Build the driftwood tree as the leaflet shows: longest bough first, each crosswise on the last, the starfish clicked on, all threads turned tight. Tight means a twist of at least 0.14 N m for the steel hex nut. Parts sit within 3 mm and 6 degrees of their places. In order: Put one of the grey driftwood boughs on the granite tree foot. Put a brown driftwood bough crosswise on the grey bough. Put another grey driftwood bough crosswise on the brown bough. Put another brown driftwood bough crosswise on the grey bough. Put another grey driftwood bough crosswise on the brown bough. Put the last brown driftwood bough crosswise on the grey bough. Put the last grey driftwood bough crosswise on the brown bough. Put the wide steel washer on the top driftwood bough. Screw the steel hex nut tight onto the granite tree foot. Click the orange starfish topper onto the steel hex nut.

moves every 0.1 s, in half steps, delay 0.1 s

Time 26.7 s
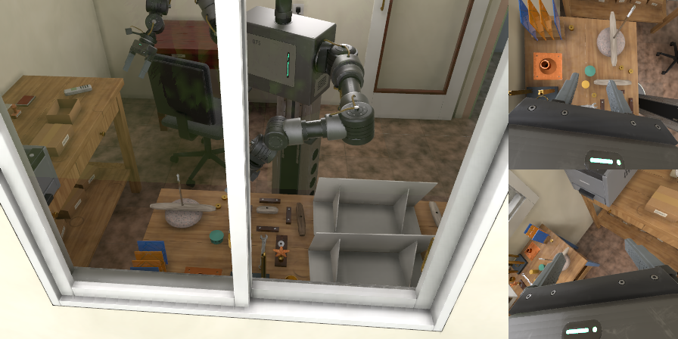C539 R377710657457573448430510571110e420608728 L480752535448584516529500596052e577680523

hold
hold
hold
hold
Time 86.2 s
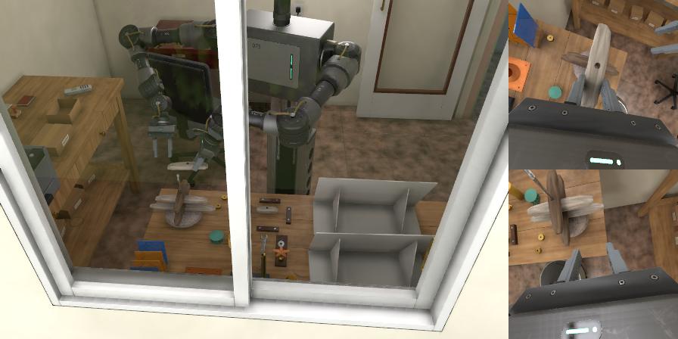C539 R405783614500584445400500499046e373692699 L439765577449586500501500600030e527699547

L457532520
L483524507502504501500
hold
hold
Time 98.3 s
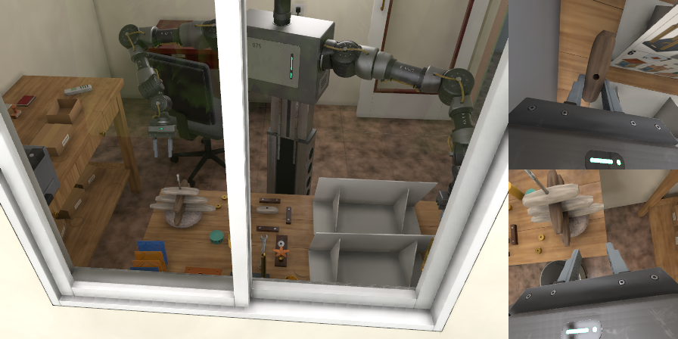C539 R405783615500584445400500499046e373692699 L669782522500600495400500508031e668679579

L480390496496500500500e518480535
L455398494493502501500
L425420491487504502500
L404446489482508504500
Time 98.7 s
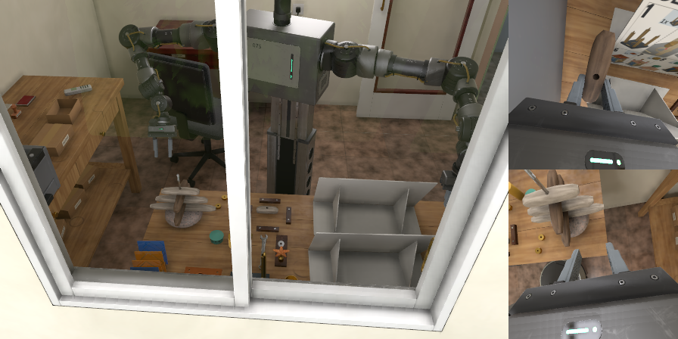C539 R405783614500584445400500499046e373692699 L664760521500600490400501509031e671676586

L388472489479508505500
L381488488481508506500
L379496489482508504500
L380498487482508504500
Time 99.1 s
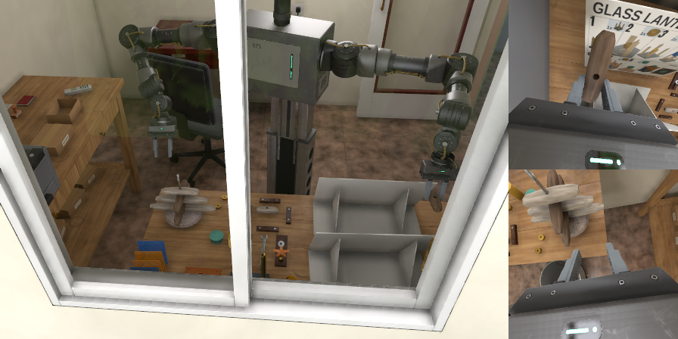C539 R405783615500584445400500499046e373692699 L642755519497597477401500514031e671675586

L379498489481508506500
L380496490481506506500
L382496491482506504500
L382496491482508504500
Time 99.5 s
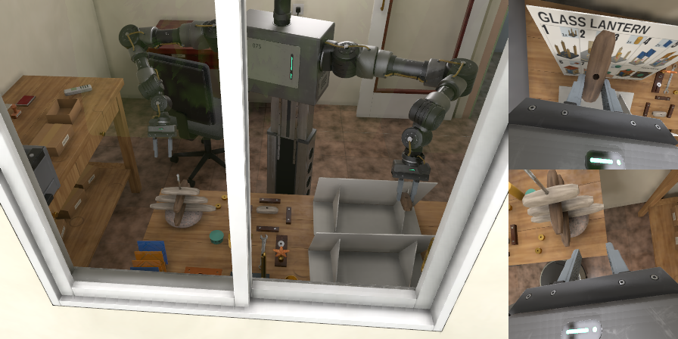C539 R405783614500584445400500499046e373692699 L621755517493594467402499518031e669677581

L382496491482508504500
L385496490482508504500
L406498492485506503500
L430498494490504501500
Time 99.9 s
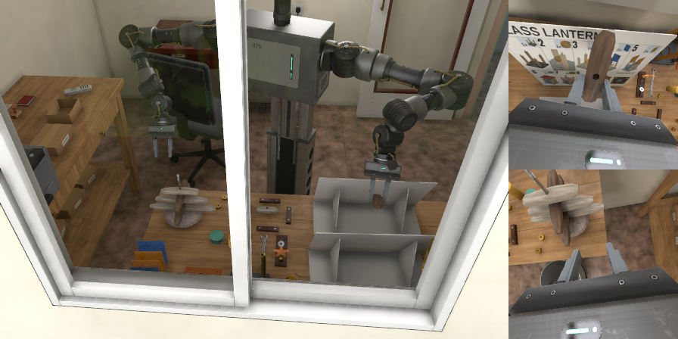C539 R405783614500584445400500499046e373692699 L595754515489588455403500524031e659684565

L464498499495502502500
L487498500
hold
hold
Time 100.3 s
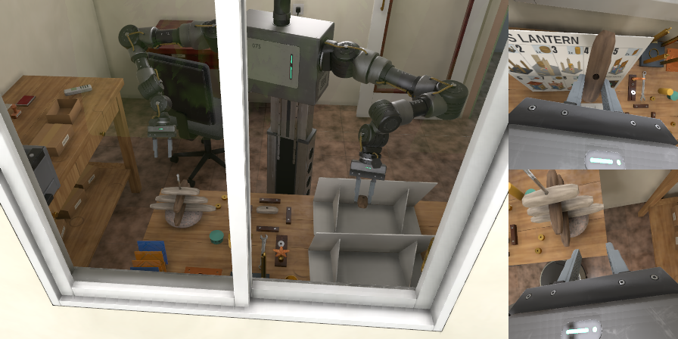C539 R405783614501584445400500499046e373692699 L588753515487587451403500525031e656685561

hold
B500500499
B501500491
B502500476
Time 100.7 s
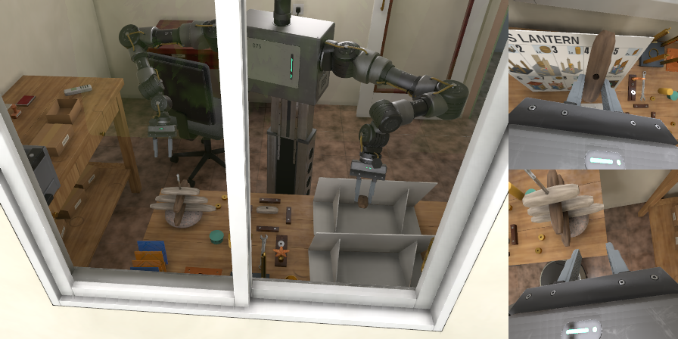C539 R405783614500584445400500499046e373692699 L588754515487587452403500525031e656685561

R499500502 B504500459
R496500503 L496498500 B505500445
L494498499 B506500437
L494500500 B506500432
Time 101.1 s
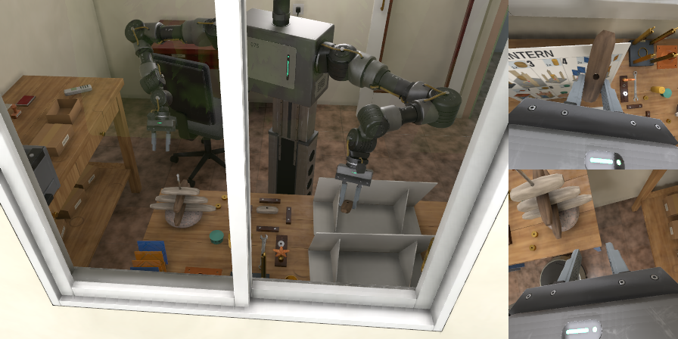C539 R400783627494584446401500510046e377692714 L571754508482587453406499535031e643685547

R499500502 B505500432
B505500435
B504500445
L502498500 B503500458
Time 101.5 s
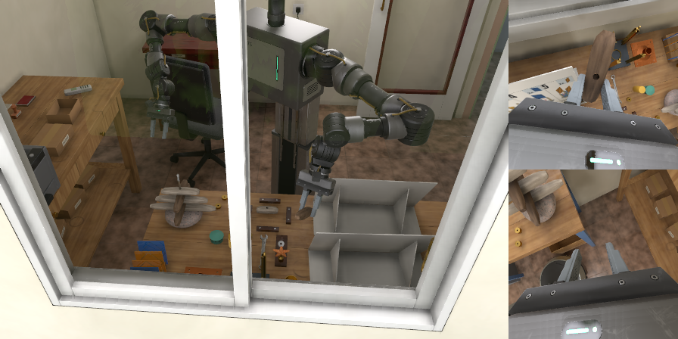C539 R393783652484584448404500529046e389692742 L538754501473587458415500553031e616685525

R500500498 B502500474
L504500499
R502500496 L506500499
R502498496
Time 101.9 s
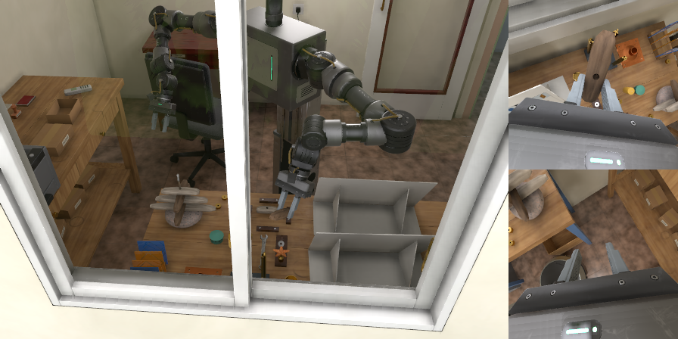C539 R392783662480584449407500537046e395692752 L524754500470587460420500560031e604685517

hold
hold
hold
hold
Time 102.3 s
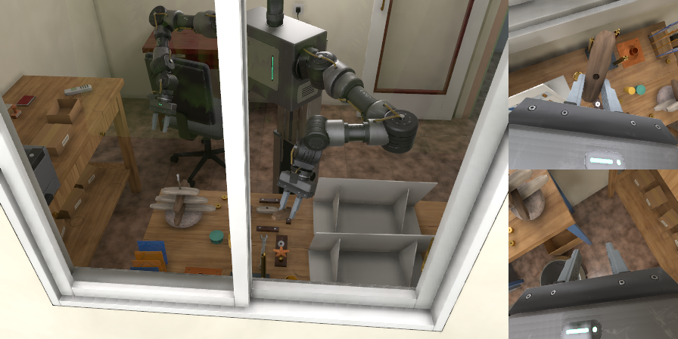C539 R392783662480584449407500537046e395692752 L525753500470587460420500560031e605685518

L500500500
hold
hold
hold
